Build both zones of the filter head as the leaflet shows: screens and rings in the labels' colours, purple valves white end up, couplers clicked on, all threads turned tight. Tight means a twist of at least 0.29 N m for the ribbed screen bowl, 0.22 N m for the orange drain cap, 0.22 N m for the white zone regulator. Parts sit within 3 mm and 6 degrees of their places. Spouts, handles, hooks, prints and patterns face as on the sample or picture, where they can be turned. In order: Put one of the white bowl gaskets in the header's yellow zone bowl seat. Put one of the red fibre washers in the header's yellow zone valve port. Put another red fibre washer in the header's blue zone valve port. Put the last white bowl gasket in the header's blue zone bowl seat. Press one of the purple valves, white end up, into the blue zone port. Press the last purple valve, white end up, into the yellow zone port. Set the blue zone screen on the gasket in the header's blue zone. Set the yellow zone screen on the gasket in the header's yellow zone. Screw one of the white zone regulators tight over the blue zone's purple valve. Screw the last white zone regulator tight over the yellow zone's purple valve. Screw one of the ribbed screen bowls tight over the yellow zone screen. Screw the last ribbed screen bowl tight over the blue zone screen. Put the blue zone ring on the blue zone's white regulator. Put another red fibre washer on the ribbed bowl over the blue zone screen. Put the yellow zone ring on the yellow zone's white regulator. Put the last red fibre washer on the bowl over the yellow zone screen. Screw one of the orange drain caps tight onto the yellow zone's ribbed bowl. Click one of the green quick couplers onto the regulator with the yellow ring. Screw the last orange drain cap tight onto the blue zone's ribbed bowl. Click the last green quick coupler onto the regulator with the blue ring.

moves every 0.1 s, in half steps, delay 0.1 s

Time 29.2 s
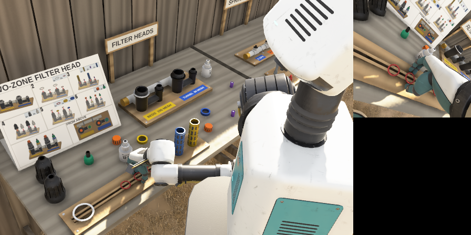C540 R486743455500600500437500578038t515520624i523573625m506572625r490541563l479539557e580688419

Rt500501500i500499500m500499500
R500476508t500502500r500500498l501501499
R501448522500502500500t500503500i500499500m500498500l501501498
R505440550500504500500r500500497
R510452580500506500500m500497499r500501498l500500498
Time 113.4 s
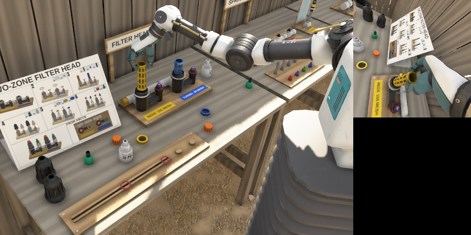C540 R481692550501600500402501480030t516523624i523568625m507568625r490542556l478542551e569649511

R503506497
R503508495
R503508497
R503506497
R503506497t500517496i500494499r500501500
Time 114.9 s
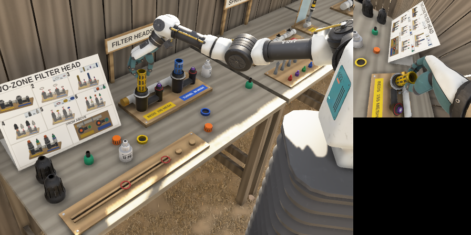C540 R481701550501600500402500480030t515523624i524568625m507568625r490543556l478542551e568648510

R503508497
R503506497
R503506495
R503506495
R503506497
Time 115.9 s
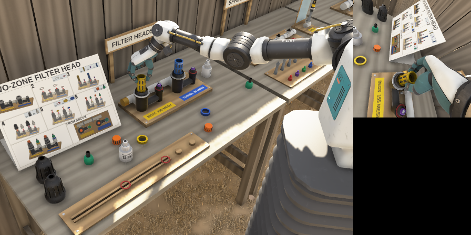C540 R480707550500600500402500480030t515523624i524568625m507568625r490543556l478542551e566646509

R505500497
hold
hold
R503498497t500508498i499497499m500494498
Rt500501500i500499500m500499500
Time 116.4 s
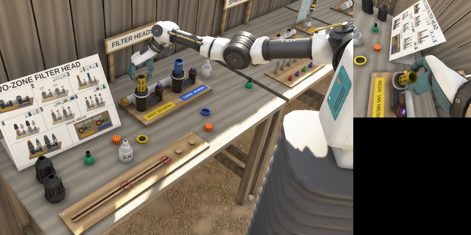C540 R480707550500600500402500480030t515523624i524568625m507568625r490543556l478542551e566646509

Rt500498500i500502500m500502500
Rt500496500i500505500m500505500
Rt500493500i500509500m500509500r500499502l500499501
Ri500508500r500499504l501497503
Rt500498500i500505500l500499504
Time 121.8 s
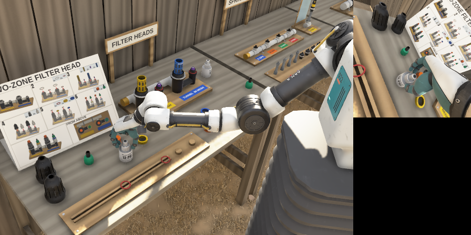C540 R472732480501600500402501519039t515520624i524574625m506574626r490540566l479539559e573674462

Rt500503500i500496500m500495500
Rt500503500i500496500
Ri500496500m500496500
Rt499503500i500495500m500495500
Rt499504500i500496500m501500500
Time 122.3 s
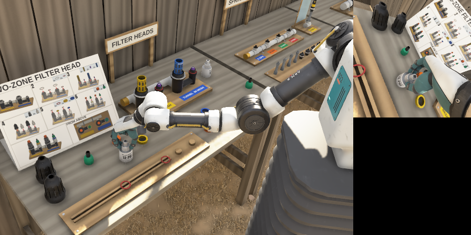C540 R472732480501600500402501519026t516525624i524566625m506566625r490540566l479539559e573674462

Rt500499500i500495500m500501500
Rt500504499i500498499m500497499
Rt501514496i499494498m499491497r500500498l500500498
Rt502518496i499494498r500500497
Rt502519495i499492498m500491497l501500497
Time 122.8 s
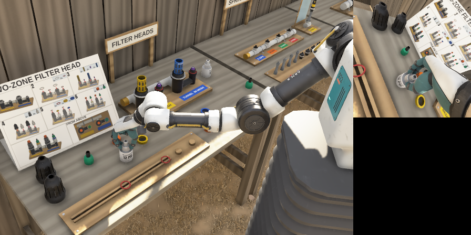C540 R472732480501600500402501519023t515526624i524563625m506564625r490540566l479539559e573674462

R503498497t502519494r500500497
Rt502519494i498491497m500490496r500500497l501501498
Rt502520494l501500498
Rt502521493i498490496m499489495r500500497l500500498
Rt502522493l500500498
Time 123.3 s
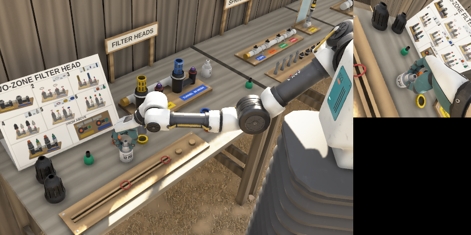C540 R472732480501600500402501519021t515527624i523563625m507564625r490540561l479540555e573674462

R505482503500498500500i499490497r500501497l500500498
R514454507500492502500r500501497l500501498
R531436520500484502500
R555438537500474500500
R573446549500466500500t502525491i498488496m500487495r499501499l500501499
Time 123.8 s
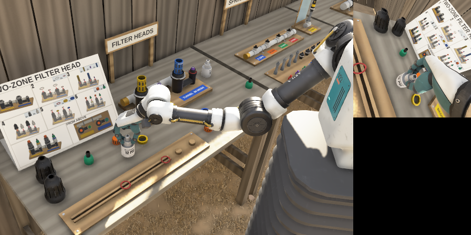C540 R475725482500600500401500513021t515527624i524563625m506564625r490541557l479541552e577677463

R580454554500464500500t503527491
R582460553500464498500r500501499
R582462553500464498500m499486494r500502499
R582462553500464498500
R582460553500464500500
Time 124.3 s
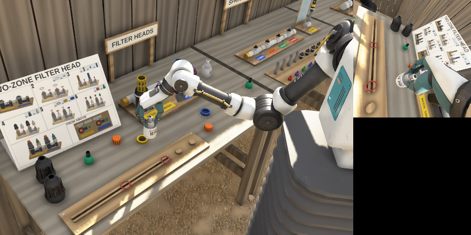C540 R495714496500600501402500482021t515528624i524563625m507564625r490542556l478542551e592685481

R582460553498464500500
R582462555498464498500
R577464550500466498500
R564468539500472498500
R543476525498482498500
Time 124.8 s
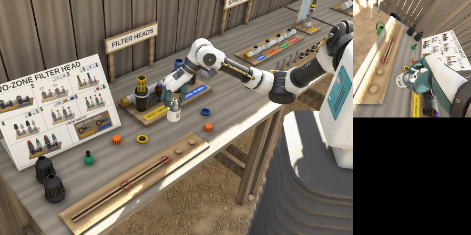C540 R516705511500600501413500451021t515528624i524563625m507564625r490543556l478542551e611679512

R519488510498492498500
R502496502500498500500
hold
hold
hold
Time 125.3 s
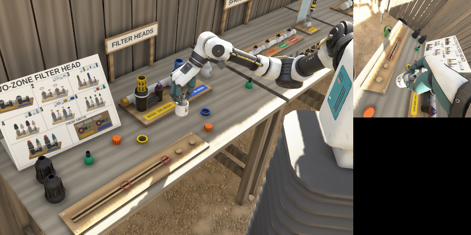C540 R522702514500600500417500444021t515528624i524563625m507564625r490543556l478542551e617673521

hold
R500496500
hold
hold
hold
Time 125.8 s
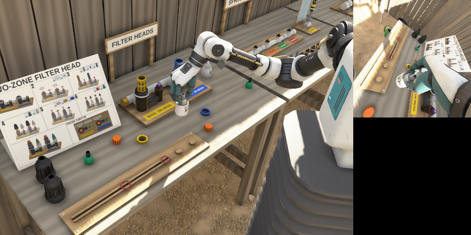C540 R522702514500600500417500444021t515528624i524563625m507564625r490543556l478542551e617672521

B502499497
B509497488
B519494476
B529490464
B537487454
B542485448
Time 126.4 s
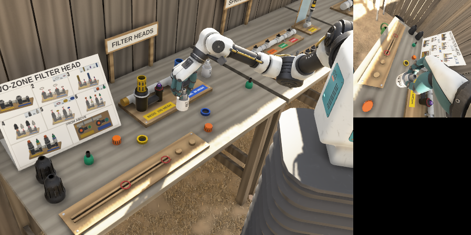C540 R522701524500600501414500449021t515528624i524563625m507564625r490543556l478542551e616672525

B543485445
B543485445
B541485447
B536487454
B528490463
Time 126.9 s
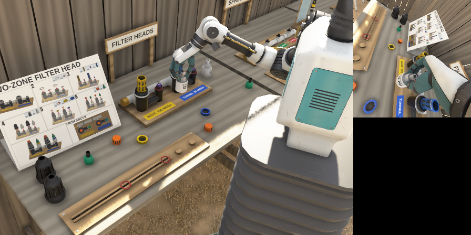C540 R523702557500600500405500469021t515528624i524563625m507564625r490543556l478542551e617672538

B519494475
B510497488
hold
hold
hold
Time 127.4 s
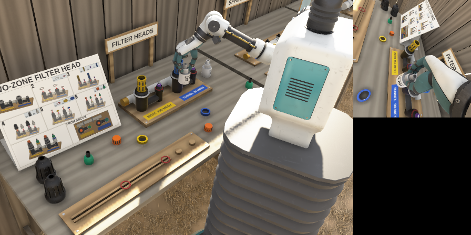C540 R525702567500600500403500475021t515528624i524563625m507564625r490543556l478542551e617672541

hold
hold
R520496518500494500500
R547492536500486500500
R564490555500482500500
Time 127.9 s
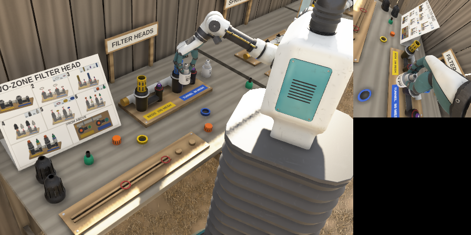C540 R526702567500600500404500473021t515528624i524563625m507564625r490543556l478542551e619670542

R565488567500480500500
R547488580500478500500
R524490587500478500500t504526490i497487495
R500492590500480500500
R484496584500480500500
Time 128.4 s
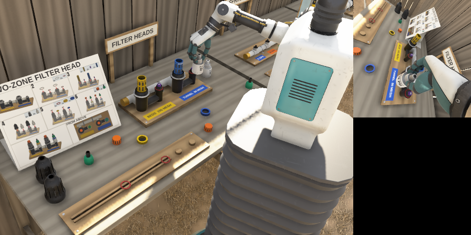C540 R540700587500600500410500456021t516528624i524563625m507564625r490543556l478542551e624655553

R481510562500484498500
R487524540500488498500
R494520518
R499506504502498500500
hold
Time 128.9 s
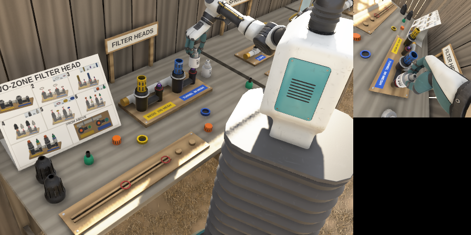C540 R536704603500600499416499445021t517528624i524563625m507564625r490543556l478542551e600657554

hold
R499496496502500500500
R499496496
R499498496t502526491
R501504496500498500500
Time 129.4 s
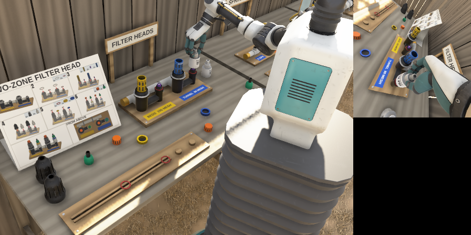C540 R536704603500600500417500445021t517528624i524563625m507564625r490543556l478542551e600657554

R501508496
R501510496
R501510496
R501510496
R502512498
